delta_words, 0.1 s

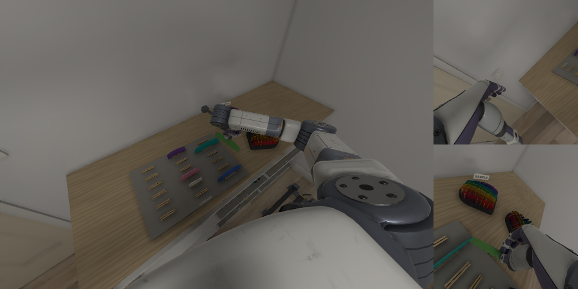R 58 551 505, -7 100 -4, 65 8 75, 0, tips 15 40 124, 22 51 122, 5 53 125, -10 41 67, -21 38 63. L -596 199 -29, 0 100 0, 44 0 -90, 96, tips 15 12 123, 21 -106 124, 4 -106 125, -13 -107 122, -28 -104 102. Base. Head -26 50. Camera 688, 0 77 64, 100 0 0

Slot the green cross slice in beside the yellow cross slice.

R right 56 up 5 away 32 tipnear 1 cw 12t500513495i499493497m501497499r499499500l500500500 L right 0 B500500500 E500500
